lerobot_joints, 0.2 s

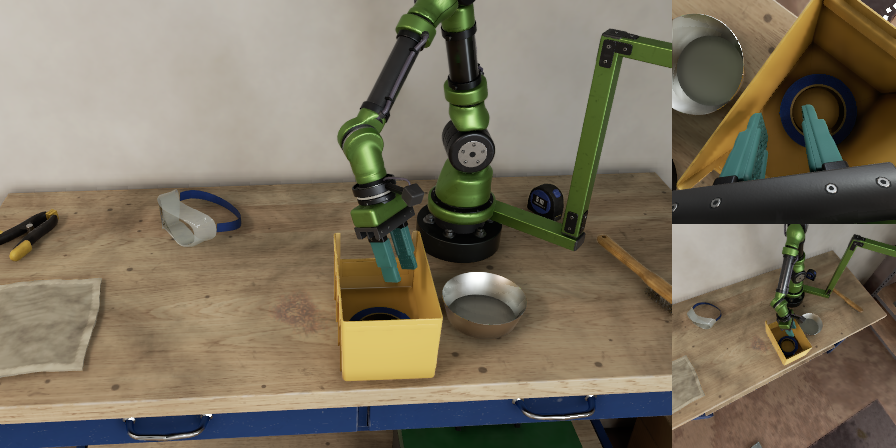R joints 49 7 45 129 10 58 55, 302 57 128, 2 40 -91, 100 -2 1, 36. Camera 1096 561 826, -65 -52 -55, -63 78 0
{"j1.pos": 48.8, "j2.pos": 7.2, "j3.pos": 45.0, "j4.pos": 128.7, "j5.pos": 9.6, "j6.pos": 57.8, "j7.pos": 54.6, "grip.pos": 38}

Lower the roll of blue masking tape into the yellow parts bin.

{"j1.pos": 51.1, "j2.pos": -0.6, "j3.pos": 43.9, "j4.pos": 123.7, "j5.pos": 7.8, "j6.pos": 73.1, "j7.pos": 48.9, "grip.pos": 81}
